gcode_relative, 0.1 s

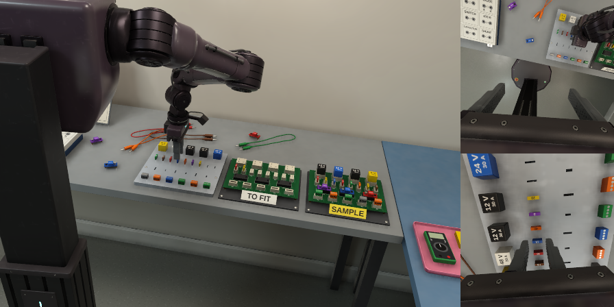R 440 -224 36, 0 0 -100, -99 12 0, 29. L 304 -52 415, 0 0 -100, 0 -100 0, 110. Base. Camera -820 -421 824, 85 1 -52, 5 -100 6

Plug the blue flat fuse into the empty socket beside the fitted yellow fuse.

T1 G91 G1 X-0.4 Y0.0 Z0.2
T2 G91 G1 X-0.2 Y-0.7 Z0.0
